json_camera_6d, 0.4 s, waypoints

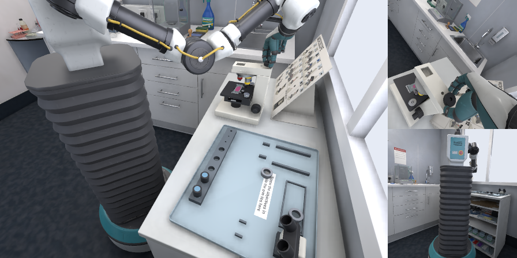R 285 -257 760, 3 76 65, 0 -65 76, 35, tips 15 21 125, 24 72 125, 7 72 125, -10 40 66, -21 39 59. Base. Camera 1382, -3 -76 -65
{"arm": {"position": [0.285, -0.257, 0.760], "rotation": [-1.000, 0.020, 0.017, 0.000, -0.651, 0.760], "gripper": 0.035, "thumb": [0.015, 0.021, 0.125], "index": [0.024, 0.072, 0.125], "middle": [0.007, 0.072, 0.125], "ring": [-0.010, 0.040, 0.066], "little": [-0.021, 0.039, 0.059]}, "base": [0.000, 0.000, 0.000]}

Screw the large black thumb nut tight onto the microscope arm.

{"arm": {"position": [0.287, -0.255, 0.760], "rotation": [-1.000, 0.016, 0.019, 0.004, -0.649, 0.760], "gripper": 0.035, "thumb": [0.015, 0.021, 0.125], "index": [0.024, 0.072, 0.125], "middle": [0.007, 0.071, 0.125], "ring": [-0.010, 0.040, 0.066], "little": [-0.022, 0.040, 0.059]}, "base": [0.000, 0.000, 0.000]}
